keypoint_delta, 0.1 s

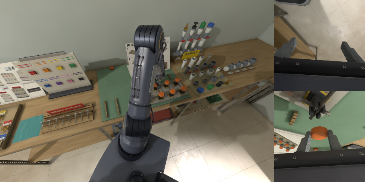R 40 649 541, -46 83 31, -56 0 -83, 40. L -463 482 -263, 0 100 0, -41 0 -91, 110. Base. Head -66 54. Camera 745, 0 81 58, 100 0 0

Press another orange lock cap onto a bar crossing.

R530506480494501491505501507 L500500500500500500500500500 B500500500
